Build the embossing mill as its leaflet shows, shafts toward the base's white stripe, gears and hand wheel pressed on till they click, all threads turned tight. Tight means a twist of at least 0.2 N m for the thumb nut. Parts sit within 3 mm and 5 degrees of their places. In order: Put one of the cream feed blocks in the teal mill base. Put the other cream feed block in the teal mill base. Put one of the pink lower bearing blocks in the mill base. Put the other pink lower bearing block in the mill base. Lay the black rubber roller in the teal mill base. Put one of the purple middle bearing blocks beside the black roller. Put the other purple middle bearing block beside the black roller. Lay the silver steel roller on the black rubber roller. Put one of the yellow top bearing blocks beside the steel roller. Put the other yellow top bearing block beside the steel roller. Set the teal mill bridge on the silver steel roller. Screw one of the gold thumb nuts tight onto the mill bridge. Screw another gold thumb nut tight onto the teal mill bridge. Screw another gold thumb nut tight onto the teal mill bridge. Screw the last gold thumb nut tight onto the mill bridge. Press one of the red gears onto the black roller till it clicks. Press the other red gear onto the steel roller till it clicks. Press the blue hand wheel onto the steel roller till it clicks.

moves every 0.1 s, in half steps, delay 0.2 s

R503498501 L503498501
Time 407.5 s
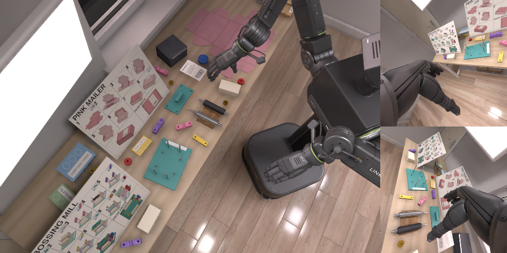C567 R535716394500600500407500463080t513490603i518589604m503590605r489590602l476588586e599666467 L575704303500600500593500536081t513510603i518411604m503410605r489410602l476412586e660665268

hold
R499496509498502501500
R496494523496506502500 L502500499
R494490539493510503500e519512525
R492488555490514502500e527518534
R491486568486518502500e533526543
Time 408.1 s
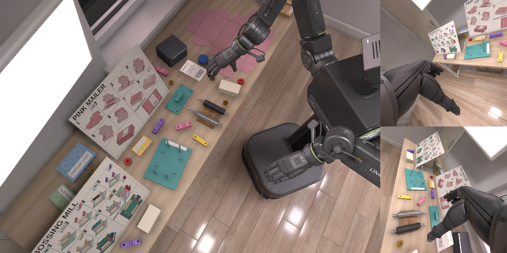C567 R535715397499600499406499465080t513490603i518589604m503590605r489590602l476588586e599667468 L575704303500600500593500536081t513510603i518411604m503410605r489410602l476412586e660665268

R491490577483520500500e535538553
R491496584478522500500e535550559
R494504585476522499500e536562561
R497514581472520496500e531576561
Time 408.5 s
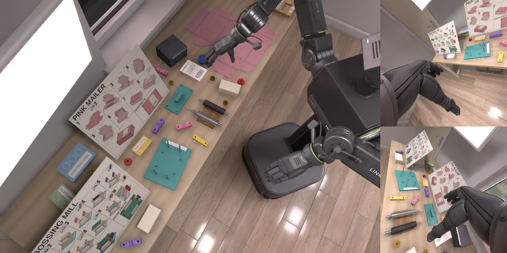C567 R533713409498599489403495476080t513490603i518589604m503590605r489590602l476588586e605672476 L575704303500600500593500536081t513510603i518411604m503410605r489410602l476412586e660666268

R499526567470516495500
R500536548467510492500e510600550
R500544522467502492500e495608541
R501550491468496489500e477610529
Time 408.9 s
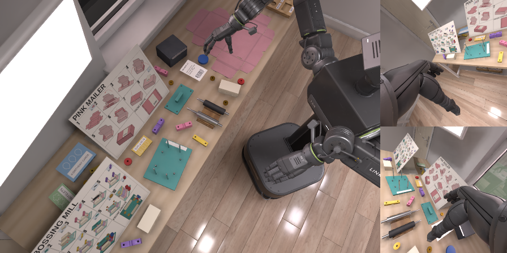C567 R532716422498596471401494488080t513490603i518589604m503590605r489590602l476588586e611685487 L575704303500600500593500536081t513510603i518411604m503410605r489410602l476412586e660666268

R501550461470488491500e458608513
R504544429472480490500e438600497
R507534402477472492500e423588482
R515524379485466495500e410572465
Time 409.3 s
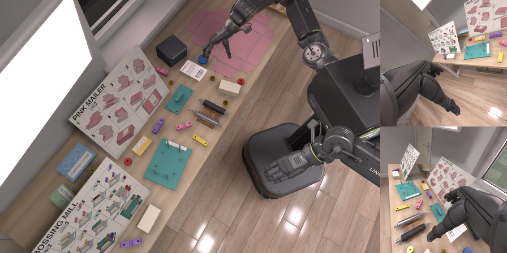C567 R532724420504588452401497486080t513490603i518589604m503590605r489590602l476588586e608704493 L575704304500600500593500536081t513510603i518411604m503410605r489410602l476412586e660665268

R523514365491462499500e405548452 Le499498498
R531502360500458504500e403520442 Le499500498
R540494360507458508500e406492435 Le497504499
R546490369516460513500e416468431
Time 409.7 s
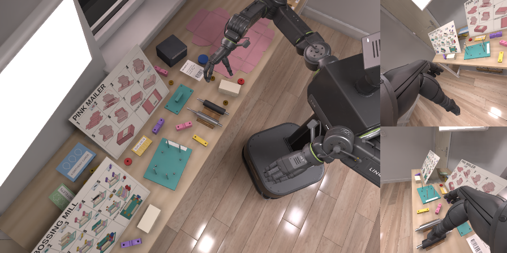C567 R534729398518583446406498466080t513490603i518589604m503590605r489590602l476588586e594718488 L575704303500600500593500536081t513510603i518411604m503410605r489410602l476412586e660665268

R549490383521462515500e426446429
R548492400525466520500e439434430
R545492419529472523500e454424435
R538494439531478524500e469418439
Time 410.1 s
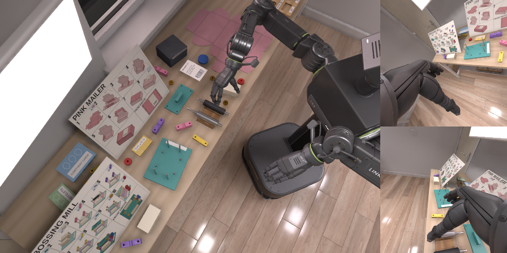C567 R542728376523589461418497443080t513490603i518589604m503590605r489590602l476588586e578714476 L575705303500600500593500536081t513510603i518411604m503410605r489410602l476412586e660666268

R529496456531482524500e482416445
R520498470531486522500e492418449
R514496481528490521500e500426459
R509496490524494521500e506436467
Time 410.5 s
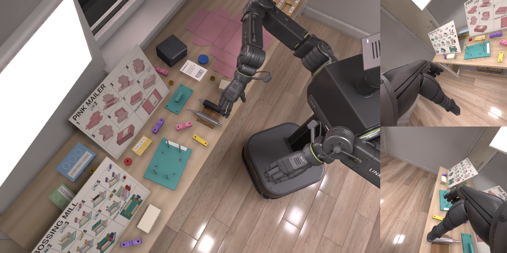C567 R547728366514597481427498432080t513490603i518589604m503590605r489590602l476588586e571700464 L575705303500600500593500536081t513510603i518411604m503410605r489410602l476412586e660666268

R505496496520496518500e508446473
R502496499517498515500
R501496502511500511500e507470484
hold
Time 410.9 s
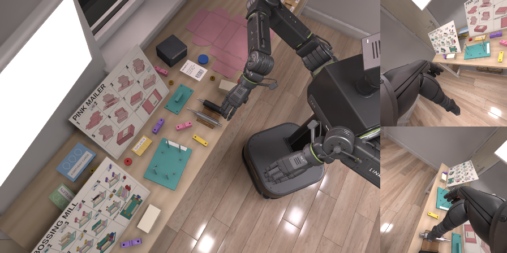C567 R548727364503600496430500429080t513490603i518589604m503590605r489590602l476588586e572688458 L575704303500600500593500536081t513510603i518411604m503410605r489410602l476412586e660666268

hold
hold
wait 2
R503498501
hold
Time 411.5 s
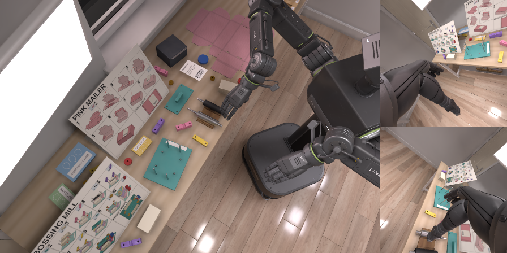C567 R548727364500600500430500429080t513490603i518589604m503590605r489590602l476588586e573684457 L575704303500600500593500536081t513510603i518411604m503410605r489410602l476412586e660666268

hold
R503494501 L503494501
R503482501e501482497 L503482501e501484502
R503464501e501464497 L503464501e501466502
R503448501e500450496 L503448501e499452503
R504440500e498446496 L503442501e498448501
R502442499e498446496 L503444501e498448501
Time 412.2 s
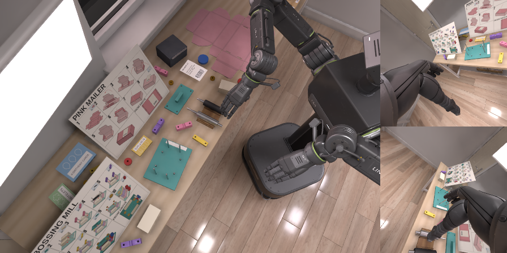C567 R548723364500600500430500429080t513490603i518589604m503590605r489590602l476588586e573682457 L575700303500600500593500536081t513510603i518411604m503410605r489410602l476412586e660663268

R502454499e497450497 L503454501e497450499
R503472501e497466497 L502472499e497464499
R503488501
hold
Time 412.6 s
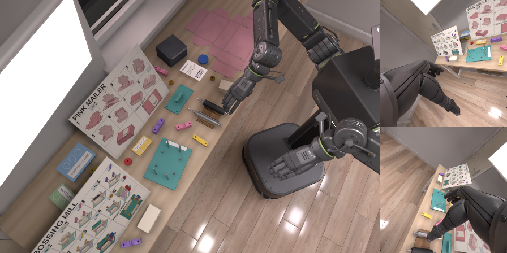C567 R548714364500600500430500429080t513490603i518589604m503590605r489590602l476588586e573672457 L575691303500600500593500536081t513510603i518411604m503410605r489410602l476412586e660654268

L503498501
hold
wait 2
B504498497
B512495492
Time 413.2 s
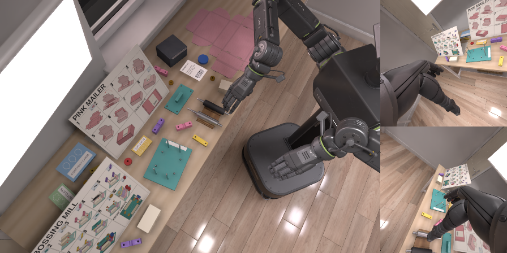C567 R548713364500600500430500429080t513490603i518589604m503590605r489590602l476588586e573670457 L575691303500600500593500536081t513510603i518411604m503410605r489410602l476412586e660651268

B522490485
B532486479
B541482474
B547478469
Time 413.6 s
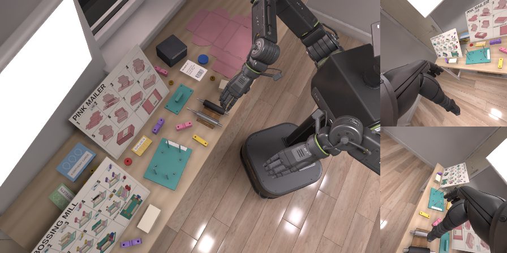C567 R544712367499600500428499430080t513490603i518589604m503590605r489590602l476588586e569670459 L569690305500600500594500534081t513510603i518411604m503410605r489410602l476412586e652651269

B551476465
R502498506500500500500 B554475463
B555474463
B554474464
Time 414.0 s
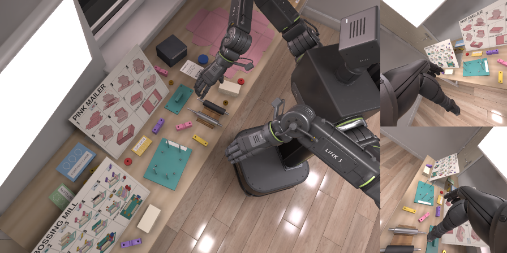C567 R520713380500600500422500437080t513490603i518589604m503590605r489590602l476588586e556670469 L540691316500600500597500526081t513510603i518411604m503410605r489410602l476412586e620651272

B551476466
R504498500 B546479469
B539482474
B531486479
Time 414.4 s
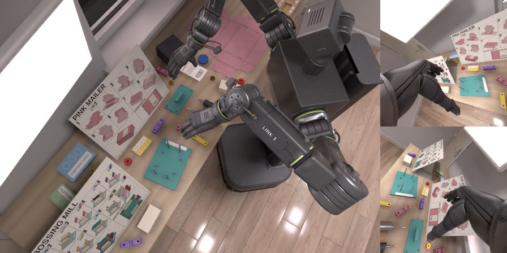C567 R496713399500600500416500446080t513490603i518589604m503590605r489590602l476588586e541670483 L508691333500600500599500515081t513510603i518411604m503410605r489410602l476412586e584651280

B522490485
B512495492
hold
hold
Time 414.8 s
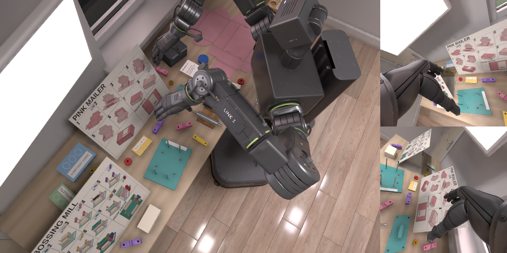C567 R482713411500600500412500452080t513490603i518589604m503590605r489590602l476588586e533670492 L490691345500600500600500508081t513510603i518411604m503410605r489410602l476412586e563651287

hold
hold
hold
hold
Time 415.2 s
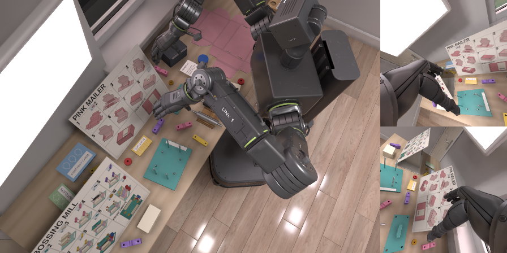C567 R482712411500600500412500452080t513490603i518589604m503590605r489590602l476588586e532670493 L491690345500600500600500508081t513510603i518411604m503410605r489410602l476412586e561651287

hold
hold
hold
Lr500501500
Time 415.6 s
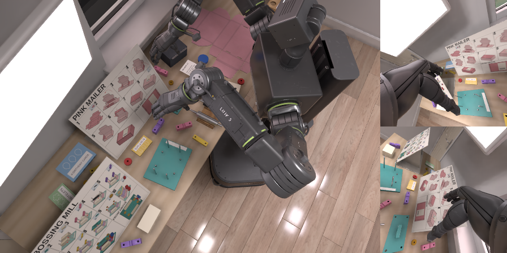C567 R481713411500600500412500452080t513490603i518589604m503590605r489590602l476588586e532670492 L490691345500600500600500508081t513510603i518411604m503410605r489410602l476412586e561651287

Li501500500m501500500r500517501l501507503
Li502500500r501544490l503531505
Lm502500500r502552464l506551488
Lr502536457l505545464
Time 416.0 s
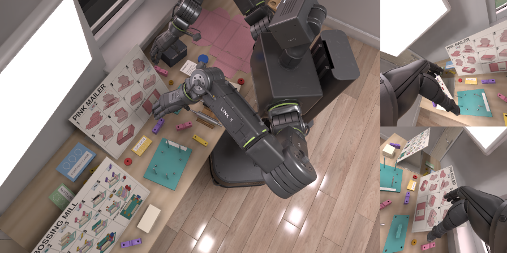C567 R482713411500600500412500452080t513490603i518589604m503590605r489590602l476588586e532670492 L490691345500600500600500508081t513510603i518411604m504410605r489415603l477414587e561651287

Ll504521461
Lr501501489l500502477
Lr500500497l500500495
L500504496t500498501i500505501m500503500r500499496l500500498
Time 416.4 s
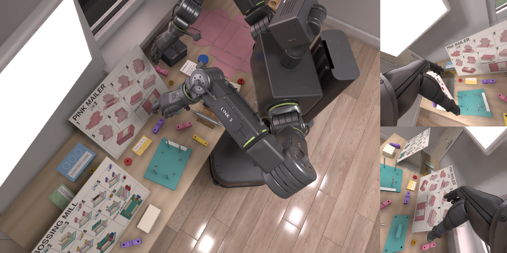C567 R482713411500600500412500452080t513490603i518589604m503590605r489590602l476588586e532670492 L490690345500600500600500508081t513510603i520411604m505410605r492467562l483468558e561651287

L495522478500504500500t500492501i500508501m500508500
L488548455500510500500t500490501m500510500
L481578426500516500500t500493500i500505500m500505500
L475600407500520500500t500499500i500501500e503596423
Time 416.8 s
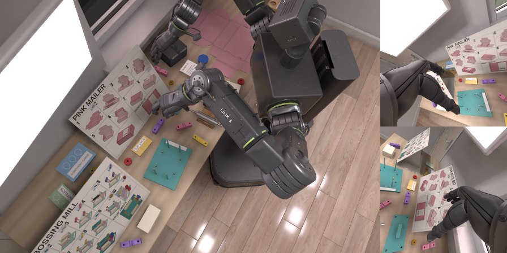C567 R482713411500600500412500452080t513490603i518589604m503590605r489590602l476588586e532670492 L489692344500600500600500507080t513508604i520416605m505414605r492466557l482467551e561652286

L471614393500522500500t500490501i500506501m500505500r500500499l500500499e509612421
L471618391500522500500t500499500i500501500m500502500l501500500e514622427
L471620391500522500500
L471618391501522502500e522608454
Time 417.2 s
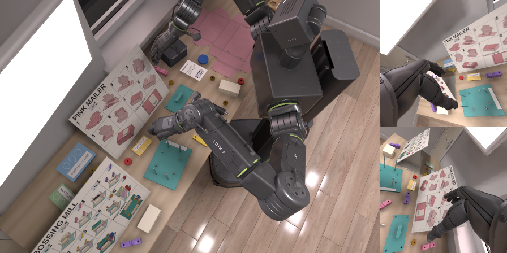C567 R482713411500600500412500452080t513490603i518589604m503590605r489590602l476588586e532670493 L485708329500600500600500496066t513500605i520421606m505420605r492466556l482467550e561667274

L468618390499522503500e524592464
L470618389499522503500e517570478
L468618390498522501500e509560485
L468618390498522501500
